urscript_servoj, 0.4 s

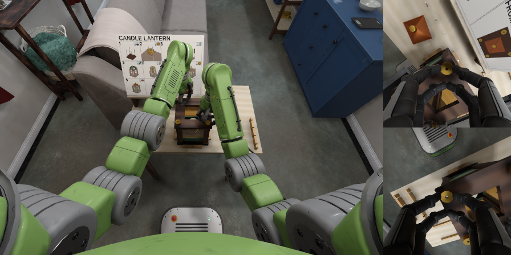R joints -15 4 44 71 105 165 53, 513 -80 1010, 0 0 -100, 40 92 0, 19, tips 19 -17 146, 18 18 146, -18 6 142, -18 -6 142. L joints -16 29 46 25 136 124 -61, 622 41 1012, 1 0 -100, 82 -57 0, 19, tips 19 16 146, 18 -19 146, -18 -7 142, -18 6 142. Torso joints 817. Base. Camera 102 0 1647, 50 0 -87, 0 -100 0
servoj([-0.2649, 0.0638, 0.7679, 1.2372, 1.8262, 2.8821, 0.9277]) # right
rq_move(217) # right
set_thumb([0.019, -0.017, 0.146]) # right
set_index([0.018, 0.018, 0.146]) # right
set_middle([-0.018, 0.006, 0.142]) # right
set_ring([-0.018, -0.006, 0.142]) # right
servoj([-0.2878, 0.4999, 0.8075, 0.4413, 2.3793, 2.1639, -1.0724]) # left
rq_move(217) # left
set_thumb([0.019, 0.016, 0.146]) # left
set_index([0.018, -0.019, 0.146]) # left
set_middle([-0.018, -0.007, 0.142]) # left
set_ring([-0.018, 0.006, 0.142]) # left
set_torso([0.817])
set_base([0.000, 0.000, 0.0000])

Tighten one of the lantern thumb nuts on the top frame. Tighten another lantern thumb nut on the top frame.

servoj([-0.2515, -0.0160, 0.8448, 1.2427, 1.8088, 2.8988, 1.8355]) # right
rq_move(246) # right
set_thumb([0.019, -0.006, 0.142]) # right
set_index([0.018, 0.001, 0.140]) # right
set_middle([-0.018, 0.001, 0.140]) # right
set_ring([-0.018, -0.001, 0.140]) # right
servoj([-0.2661, 0.4194, 0.9781, 0.3186, 2.4155, 2.1147, -2.0024]) # left
rq_move(246) # left
set_thumb([0.018, 0.006, 0.141]) # left
set_index([0.018, -0.002, 0.140]) # left
set_middle([-0.018, -0.003, 0.141]) # left
set_ring([-0.018, 0.002, 0.140]) # left
set_base([0.000, 0.000, 0.0002])
